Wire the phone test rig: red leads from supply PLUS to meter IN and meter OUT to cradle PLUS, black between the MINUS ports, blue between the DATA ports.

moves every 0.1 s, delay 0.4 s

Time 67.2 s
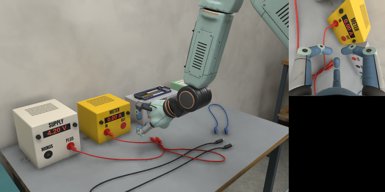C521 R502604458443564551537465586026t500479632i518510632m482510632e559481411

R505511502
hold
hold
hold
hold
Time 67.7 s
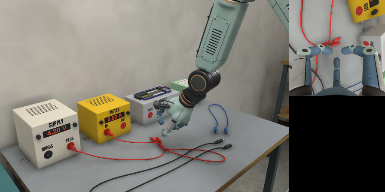C521 R520611461460584537528473592027t500479632i519511633m481511633e567478414

R499501503500505500500t500489501i510506501m490506501
R499502507500510500500t500486506i514508507m486508507
R498503510500514500500t500486506
R498503512500516500500t500492505
R498504513500518500500
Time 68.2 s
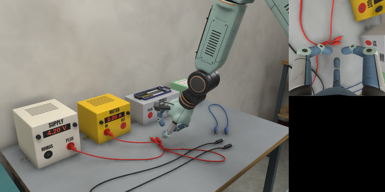C521 R521612461461584537529473592027t500479632i519511633m481511633e566478414

R498503514500519500500
R498503514500519500500
R499504513500518500500
R499504510500515500500
R499503508500512500500
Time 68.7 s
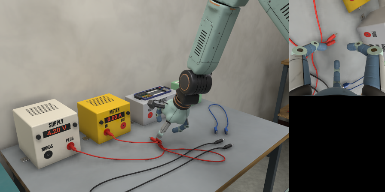C521 R520613467472585545551474582058t500463639i532519639m468518639e563481414

R500501504500507500500
R500500501
hold
hold
hold
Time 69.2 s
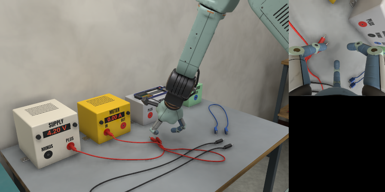C521 R520615473486585551573474563058t500463639i532519640m468519640e558484416

R500505502
R500510504
R500511505
R500510503
R500508501
R501506500
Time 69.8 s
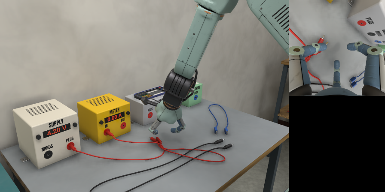C521 R520616474487585551574474562058t500463639i532519640m468519640e557486417

R503504500
R505503500
R507502499
R508502499
R510502498t500499501
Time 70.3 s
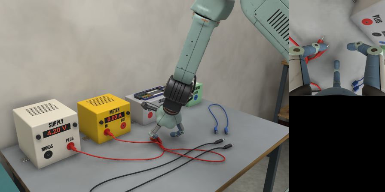C521 R520621475487585552574474562058t500463639i532519640m468519640e555489419

R511502497
R512502497
R513502496
R513502495
R511500494
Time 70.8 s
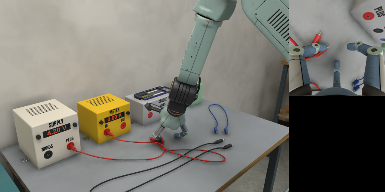C521 R523621475487585552574474562058t500463639i532519640m468519640e556489419

R507500496
R502499499
R497496501
R493493501
hold
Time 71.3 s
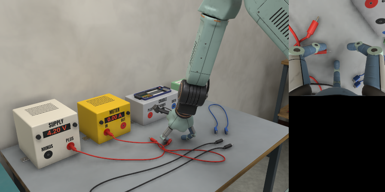C521 R530622472487585552574474562059t500462640i532519640m468519640e558487420

R498498500
hold
hold
hold
R500491501t500503498i496497493m505497493
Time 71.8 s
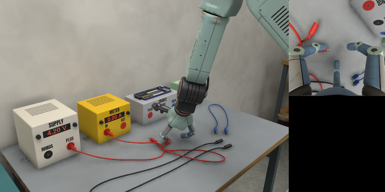C521 R529620472487585551574474562059t500462640i532519640m468519640e559486419

R499483500t500512493i490494493m510494493
R495487496500497500500m510495494
R490497493500493499500i491495498m509495498
R485502490500491499500t500503498m505497499
R482502488500490500500t500502500m504498500
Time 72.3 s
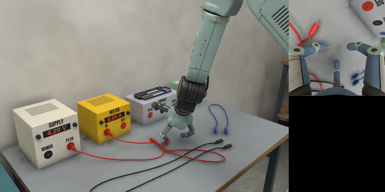C521 R528618472487585552574474562057t500463639i531518638m469518638e560485418

R481502487500489501500t500502500i498499500
R481502487500488500500t500503500
R483502489500490500500t500503500
R487502492500492500500
R493501496
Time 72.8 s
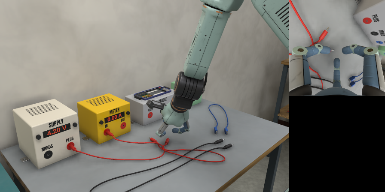C521 R521616467480585549564473572031t500475633i520511633m481511633e559483414

Rt500501500
hold
hold
hold
R497502502500493500500
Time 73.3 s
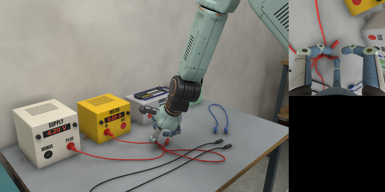C521 R514617463474585546554473580027t500478633i519511633m482511633e557484413

R495505504500487500500
R494508507500483499500
R493509507501482499500
R494508506501483499500
R494506506501485500500
R497507503499490501500
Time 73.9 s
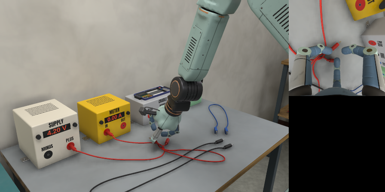C521 R513618464468585543543473586027t500478633i519511633m482511633e558485415

R500509501498495501500
R500508500499498501500
R500507499
R500506499
R500506500
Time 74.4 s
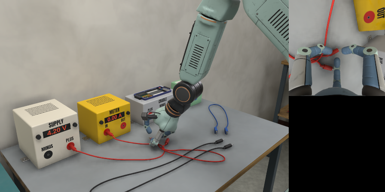C521 R510622467459585533520473594027t500478633i519511633m482511633e558489421

Rm499499500
Rt500499501
hold
Rt500498501
Rt500504501i495498500m503496500
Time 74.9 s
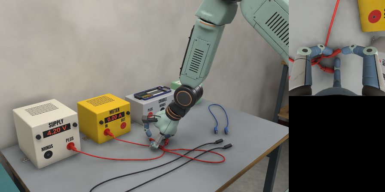C521 R510625466458585532519473595027t500479632i519511633m482512633e557491424

R501502501
Ri495497500m504497500
R500502501t500497500i495497500m504497500
R500503501i496497500m504497500
Ri495497500m504497500
R500504500i500499500m504497500
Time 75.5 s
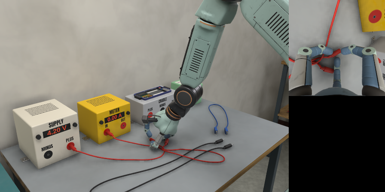C521 R510625466458585532519474595021t500482632i516510633m484510633e557491424

Rt500501501i498499499m502499499
Rt500504500i495497497m505498496
hold
hold
Rt500503499i496498499m504497497
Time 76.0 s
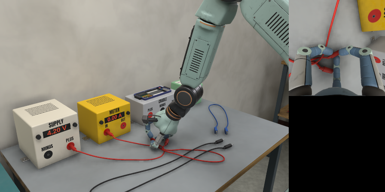C521 R510625467457584533519473594016t500480631i512507633m488506633e557491424

hold
hold
R500500500
R501496500
R500492500t500503499i497498499m505496496
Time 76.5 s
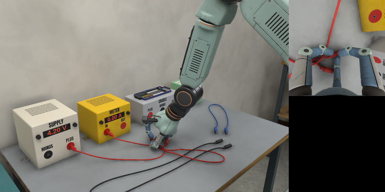C521 R510625466458585532519473595012t500483631i510506630m489507633e557491424

R500488500t500504499i497498499m506496496
R500485500
R500483500
R500484501t500505498i498499500m505495497
R500485500
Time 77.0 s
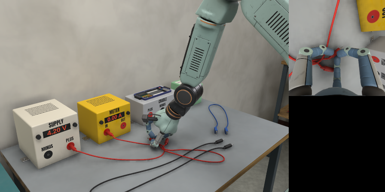C521 R510623467458585532519473594008t500483632i507504630m490507632e559489422

R500488500
R500492500
Rt500506497i497499499m505494496
hold
R500500500
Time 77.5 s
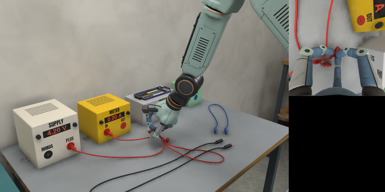C521 R510614467458585533519473594006t500484633i506502630m493507632e562483418

Rt500506496
hold
Ri496499498m505494495
R499503501500501500500
R499505501500502500500m506493495
